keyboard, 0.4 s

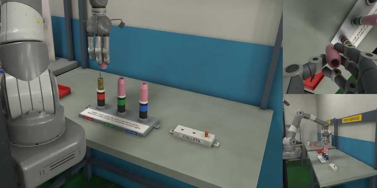R -160 355 1140, 1 100 -3, 1 -3 -100, 17, tips 0 -16 173, 30 17 179, 0 24 179, -30 -7 170. Camera 570, 1 41 91, 100 -3 0

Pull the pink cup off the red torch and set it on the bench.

> d3 f88 w56 k3 l1 x15
